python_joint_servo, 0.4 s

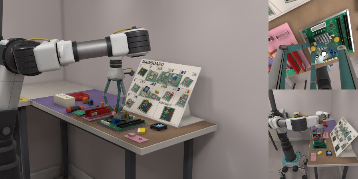R joints 108 42 -106 100 -83 81 22, 527 -127 61, 0 0 -100, -83 -56 0, 26, tips 0 -19 199, 17 10 199, -17 10 199. Torso joints 268. Base. Camera -540 -1380 510, 67 71 -21, 73 -69 0
arm.servo_j([1.891, 0.726, -1.854, 1.740, -1.444, 1.405, 0.383])
arm.gripper.move(0.026)
arm.move_thumb(0.000, -0.019, 0.199)
arm.move_index(0.017, 0.010, 0.199)
arm.move_middle(-0.017, 0.010, 0.199)
torso.move(0.268)
base.move(0.000, 0.000, 0.000)

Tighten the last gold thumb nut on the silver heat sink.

arm.servo_j([1.861, 0.738, -1.813, 1.742, -1.460, 1.425, -0.703])
arm.move_index(0.016, 0.010, 0.199)
arm.move_middle(-0.017, 0.009, 0.200)
